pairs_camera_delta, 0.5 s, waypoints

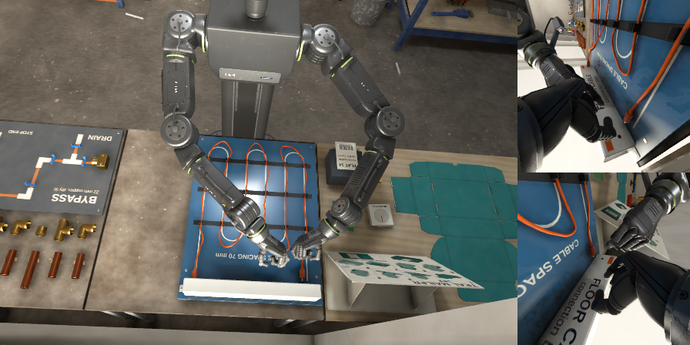R 41 281 1037, -9 95 30, 100 7 6, 14, tips 14 21 91, 14 58 92, 6 37 62, -8 33 55, -18 33 50. L 141 269 1069, -9 95 31, 100 7 6, 13, tips 14 -21 91, 15 -57 91, 5 -37 62, -8 -34 55, -18 -33 50. Base. Camera 1137, 9 -45 -89

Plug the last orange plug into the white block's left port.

R: position x=-1 y=+4 z=+7 grip=+1 thumb thumb_x=+0 thumb_y=+0 thumb_z=+0 index index_x=+0 index_y=+0 index_z=+0 middle middle_x=+0 middle_y=+0 middle_z=-1 ring ring_x=-1 ring_y=+0 ring_z=+0 little little_x=+1 little_y=+0 little_z=+0 | L: position x=-5 y=+39 z=+46 rotation rx=-0.5 ry=+0.6 rz=+1.5 grip=-1 thumb thumb_x=-1 thumb_y=+0 thumb_z=+0 index index_x=+0 index_y=+0 index_z=+0 middle middle_x=+0 middle_y=+0 middle_z=+0 ring ring_x=+0 ring_y=+0 ring_z=+0 little little_x=+0 little_y=+0 little_z=+0 | base forward=+0 left=+0 turn_left=+0.0
